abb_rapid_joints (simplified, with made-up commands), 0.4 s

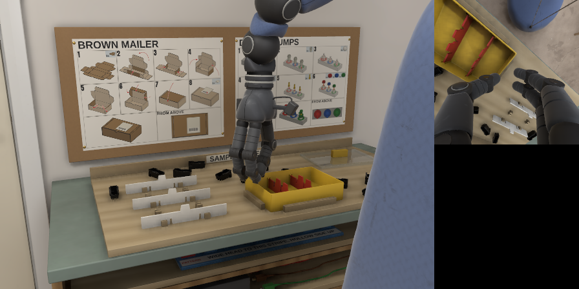R joints 132 21 -117 122 -57 28 70, 589 6 95, -2 5 -100, -51 86 5, 25, tips 0 -24 176, 15 23 178, -15 23 178. Torso joints 481. Base. Camera -125 426 364, 88 -41 -25, -42 -91 -1
MoveAbsJ [131.8,20.9,-116.6,122.5,-57.4,27.9,70.2], v10, fine, tool0;
g_MoveTo 25.4;
Set_thumb [0.0,-24.5,176.4];
Set_index [15.2,23.4,177.8];
Set_middle [-15.2,23.3,177.7];
Set_torso [481.4];
Set_base [0.0,0.0,0.0];

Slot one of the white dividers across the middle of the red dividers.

MoveAbsJ [131.8,16.1,-115.8,120.4,-55.7,28.5,56.7], v150, fine, tool0;
g_MoveTo 25.6;
Set_thumb [0.0,-24.4,176.7];
Set_index [15.2,23.5,177.7];
Set_middle [-15.2,23.2,177.8];
Set_base [-0.1,0.2,0.0];
